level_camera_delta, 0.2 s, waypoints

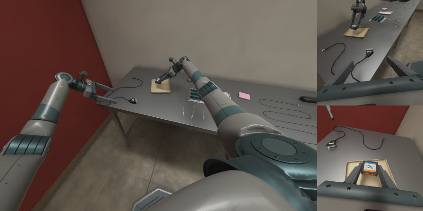R 5 497 820, -73 67 16, 23 1 97, 60. L -308 461 559, 70 64 32, 42 0 -91, 128. Camera 1431, 0 70 71, 100 0 0

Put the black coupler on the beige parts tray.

R505538507501503499490 L500500500
